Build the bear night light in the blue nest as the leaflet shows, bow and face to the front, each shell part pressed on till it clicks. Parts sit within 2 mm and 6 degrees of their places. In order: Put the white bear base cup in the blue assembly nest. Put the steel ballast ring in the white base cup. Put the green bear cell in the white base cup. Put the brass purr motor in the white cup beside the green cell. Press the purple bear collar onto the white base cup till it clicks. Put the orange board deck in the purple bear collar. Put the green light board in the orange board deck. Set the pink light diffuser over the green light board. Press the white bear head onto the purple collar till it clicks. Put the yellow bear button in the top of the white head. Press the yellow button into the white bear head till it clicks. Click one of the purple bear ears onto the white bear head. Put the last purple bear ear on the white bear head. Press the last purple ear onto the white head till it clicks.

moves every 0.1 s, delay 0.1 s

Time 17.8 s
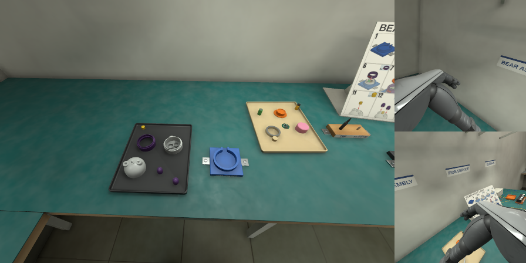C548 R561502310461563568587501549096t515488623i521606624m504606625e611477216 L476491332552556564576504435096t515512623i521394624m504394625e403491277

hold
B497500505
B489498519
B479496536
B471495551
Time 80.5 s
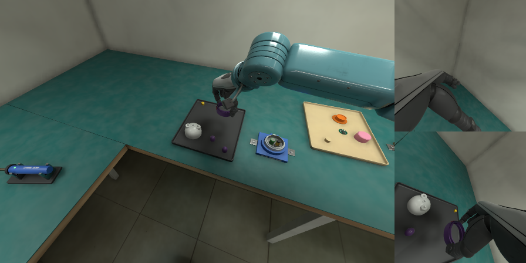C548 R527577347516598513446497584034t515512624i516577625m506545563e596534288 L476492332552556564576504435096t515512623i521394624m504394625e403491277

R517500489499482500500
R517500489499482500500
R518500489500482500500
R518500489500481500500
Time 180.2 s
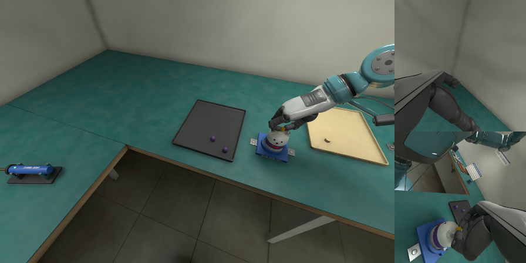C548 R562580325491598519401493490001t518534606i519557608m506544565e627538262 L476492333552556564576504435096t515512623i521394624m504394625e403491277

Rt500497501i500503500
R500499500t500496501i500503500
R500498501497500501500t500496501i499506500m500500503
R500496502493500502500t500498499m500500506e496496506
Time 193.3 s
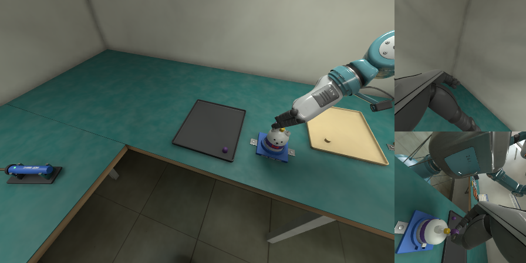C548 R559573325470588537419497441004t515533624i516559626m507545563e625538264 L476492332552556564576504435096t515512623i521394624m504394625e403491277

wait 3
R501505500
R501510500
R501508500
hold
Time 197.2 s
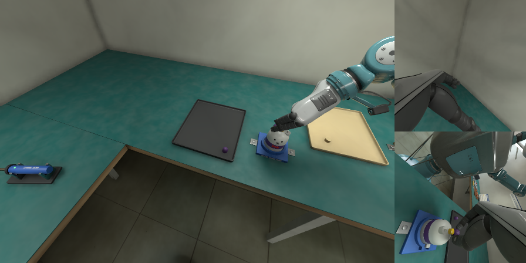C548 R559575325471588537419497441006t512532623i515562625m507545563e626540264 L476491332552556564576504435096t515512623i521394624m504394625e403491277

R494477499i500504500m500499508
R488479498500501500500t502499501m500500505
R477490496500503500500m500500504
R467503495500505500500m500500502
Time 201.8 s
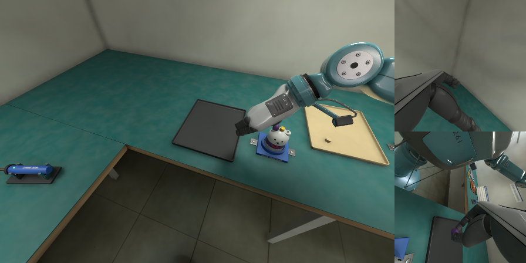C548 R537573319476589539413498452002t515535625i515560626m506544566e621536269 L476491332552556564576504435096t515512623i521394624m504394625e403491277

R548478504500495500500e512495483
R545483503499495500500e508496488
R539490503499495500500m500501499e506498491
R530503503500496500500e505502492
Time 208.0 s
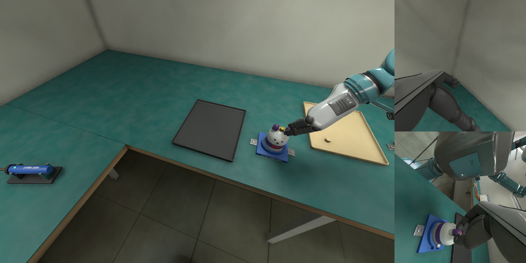C548 R567576322471589536419497442004t509534623i516562625m507545563e629540258 L476491332552556564576504435096t515512623i521394624m504394625e403491277

R500490500t505492500m500499507
R500489500t505495500m500500505
R500491500t504499501i500500501m500500506
R500495500i499498500m500501504
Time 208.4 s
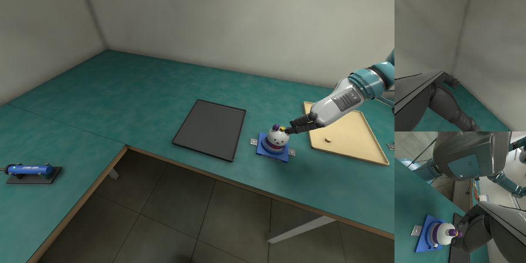C548 R567573321471589536419497442014t513527624i516567625m507544568e629537258 L476491332552556564576504435096t515512623i521394624m504394625e403491277

R500498500m500500502
Rm500500502
Rm500500502
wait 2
R500500501497499499500m500499501
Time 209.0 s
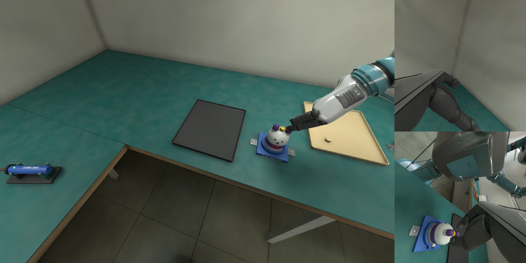C548 R567571321471589536419497442012t515528625i515566625m507544573e629537258 L476491332552556564576504435096t515512623i521394624m504394625e403491277

R500499501493499499500
R499499502488498499500
R499499503485497499500
R500499503484497499500
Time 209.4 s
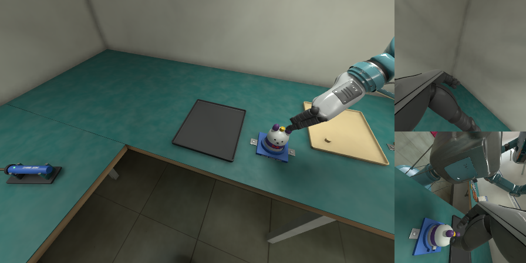C548 R567571321472592527420492441012t515528625i515566625m507543574e626537263 L476491332552556564576504435096t515512623i521394624m504394625e403491277

R500498503485498499500
R498498504489498499500
R497499505493499499500
hold
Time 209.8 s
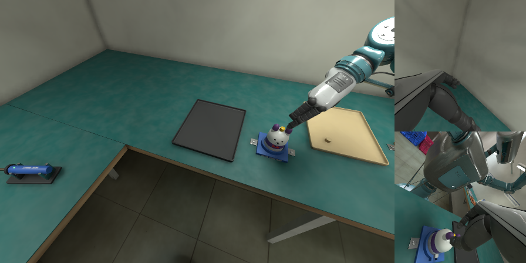C548 R567570322472596506422481441012t515528625i515566625m507543574e619536271 L476491332552556564576504435096t515512623i521394624m504394625e403491277

R500501501
hold
hold
Ri500501500
R500500500t515506500i500512501m499500505
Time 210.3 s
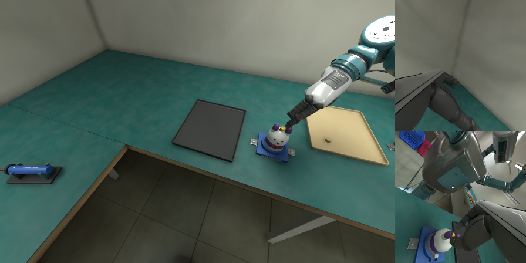C548 R567570323472596504422480441012t515528625i515566625m507543574e618536273 L476491332552556564576504435096t515512623i521394624m504394625e403491277

Rt539523492i501535498m498511532
Rt550542477i505561485m495554551
Rt538556461i507560477m496598531
Rt506559454i509543475m499600498
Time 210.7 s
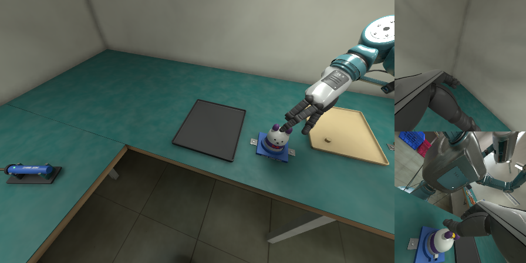C548 R567570323473596504422480441020t559554614i517611620m504567618e618536273 L476491332552556564576504435096t515512623i521394624m504394625e403491277

Rt492540468i508521483m502564477
Rt489520484i505505495m503514491
Rt493503499i499490510m501493505
Rt496487509i492460526m499455520
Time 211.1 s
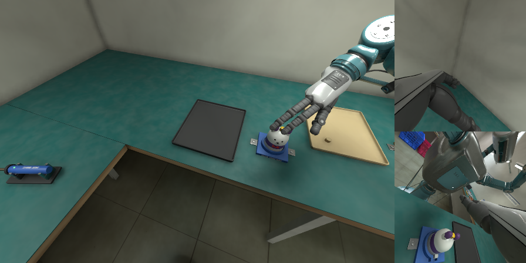C548 R567570323472596504422480441027t560602575i526640600m504647608e618536273 L476491332552556564576504435096t515512623i521394624m504394625e403491277

Rt489472513i491429526m500413500
Rt478458509i494422515m502408464
Rt470455498i499442501m503439454
Rt474466494i501472496m502479466
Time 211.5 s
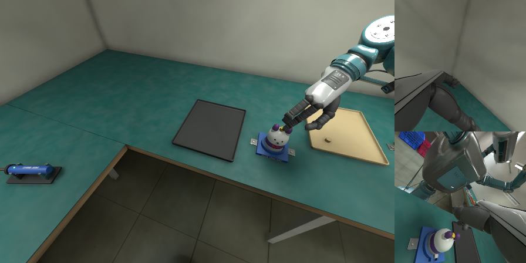C548 R567570323472596504422480441000t542572588i516567629m505552600e618536273 L476491332552556564576504435096t515512623i521394624m504394625e403491277

Rt485480497
Rt492492497i500497499m500499493
Ri500498499
R500502500
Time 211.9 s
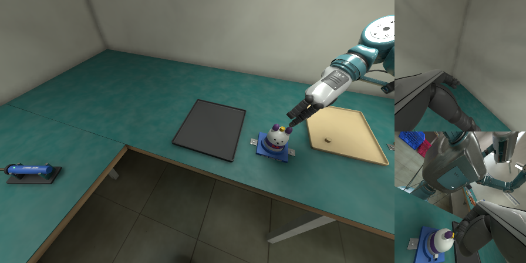C548 R567570323472596504422480441000t523544582i517548625m506544577e618536273 L476491332552556564576504435096t515512623i521394624m504394625e403491277

R501504500t499500498
R501505500
R500504500
R500505500t499501499i500502501
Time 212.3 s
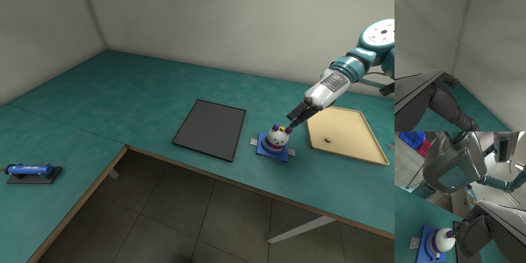C548 R567572323472596504422480441000t522544581i518546624m506544575e618537273 L476491332552556564576504435096t515512623i521394624m504394625e403491277

R500506500i500502501e500499500
R500509501
R500512502i499502501
R500514502
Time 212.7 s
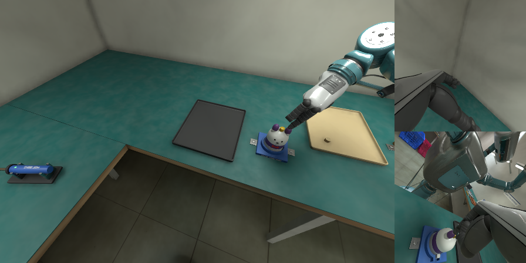C548 R567573323472596504422479441000t521544580i518547624m506544575e618537273 L476492333552556564576504435096t515512623i521394624m504394625e403491278

R500515502
R500515502
hold
hold
R501507502i499503501
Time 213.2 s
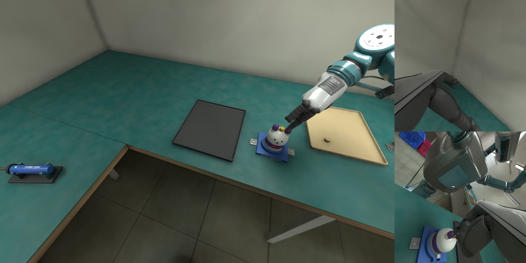C548 R567573323472596504422479441000t521544580i517546624m506544575e618538273 L476492333552556564576504435096t515512623i521394624m504394625e403491278

R501500502i499504501
R501495502
R500492501
R500490500
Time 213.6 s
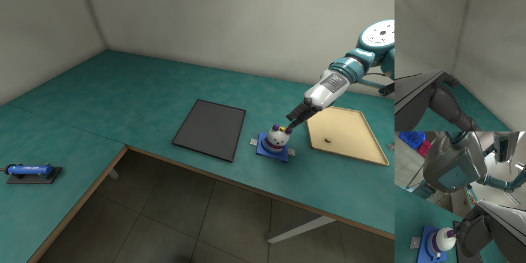C548 R567572323473596503422480441000t521544580i517547624m506544575e618537273 L476491332552556564576504435096t515512623i521394624m504394625e403491277

R500492500i500502501
R500496500
Ri500501500
hold
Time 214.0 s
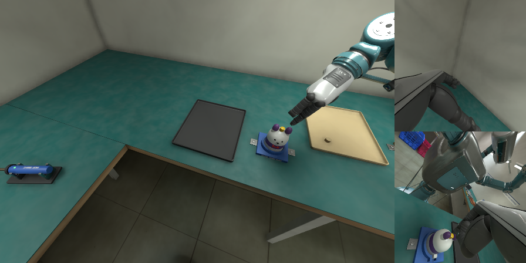C548 R567569323473596504422480441000t521544580i517549625m506544575e618536273 L476491332552556564576504435096t515512623i521394624m504394625e403491277

Ri500499500
hold
Rt500500508i499508502
Rt498491529i497527504
Rt496467543i498543502
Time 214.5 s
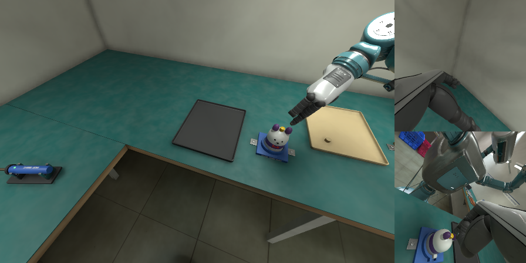C548 R567569323472596504422480441000t521545584i517551625m506544575e618536273 L476491332552556564576504435096t515512623i521394624m504394625e403491277

Rt495449535i499546498
Rt496453518i500535495
Rt498470502
Rt499487498
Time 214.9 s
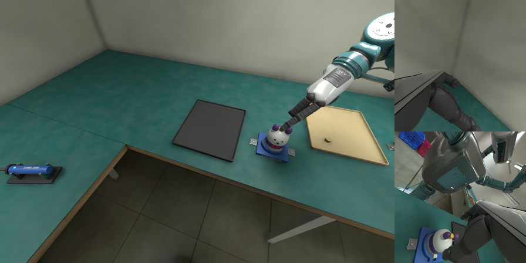C548 R567569323472596504422480441061t516496625i515602625m506544575e618536273 L476491332552556564576504435096t515512623i521394624m504394625e403491277

Rt500494499
R500498500t500505501i501497501
R500490499t500512501i500492502
R502480498i500489501e501489499
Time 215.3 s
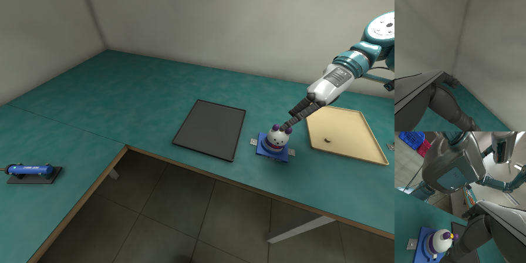C548 R567568323472596504422480441068t515490624i515604624m506544575e618536273 L476491332552556564576504435096t515512623i521394624m504394625e403491277

R507470492t500511500i500487500e505485494
R514465484t500506500i500488500e510485488
R522467474i500488500e517489479
R528473467t500501498i500493500e521492473
